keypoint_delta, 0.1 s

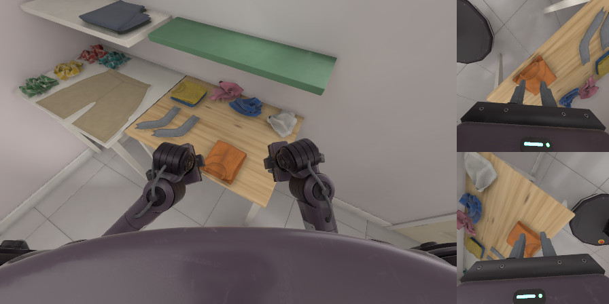R 147 517 269, -6 93 38, 14 38 -91, 30. L -109 517 261, 7 93 37, -28 -34 90, 30. Base. Head 0 58. Camera 730, 0 85 53, 100 0 0

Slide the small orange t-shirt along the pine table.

R501500500499501501499500501 L501500501499500499499500499 B495440565
